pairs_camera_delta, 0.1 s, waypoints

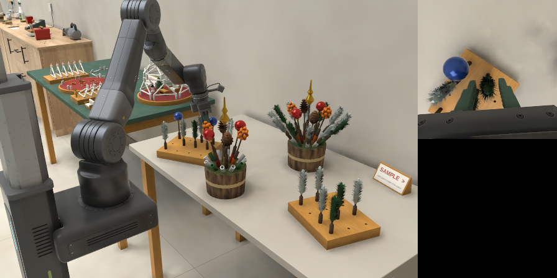R -8 -52 1725, 20 89 41, 23 37 -90, 39. Base. Camera 756, -3 -92 -39

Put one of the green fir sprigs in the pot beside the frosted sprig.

position x=+0 y=+14 z=+4 rotation rx=-0.1 ry=-0.3 rz=-0.2 grip=-14 | base forward=+0 left=+0 turn_left=+0.0
